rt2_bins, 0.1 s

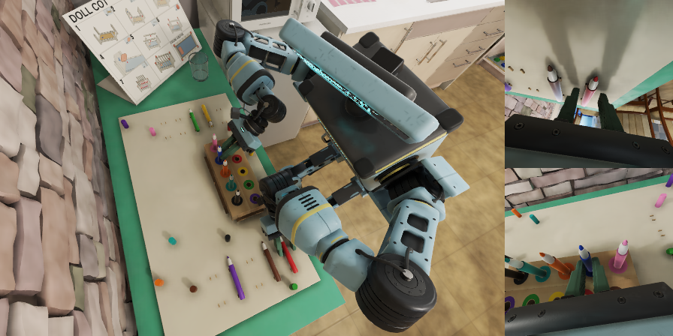R 514 -102 91, 76 6 -65, 8 -100 0, 13. L 440 233 30, 0 64 -77, -100 -1 0, 33. Base. Camera 640 279 719, -27 -41 -87, -91 39 10

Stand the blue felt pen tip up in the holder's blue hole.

0 128 128 128 128 128 128 255 128 128 128 128 128 128 178 128 128 128
